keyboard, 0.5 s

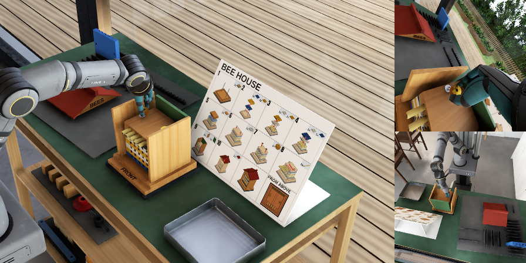R -140 947 1351, -1 100 0, 30 1 95, 11, tips 13 22 104, 13 55 105, 6 37 55. Base. Camera 1131, 0 60 80, 100 -1 0

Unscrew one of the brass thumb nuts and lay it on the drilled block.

> d14 f9 s13 e26 x11 thumb 0 4 -1 index 1 -4 -1 middle 0 0 -1
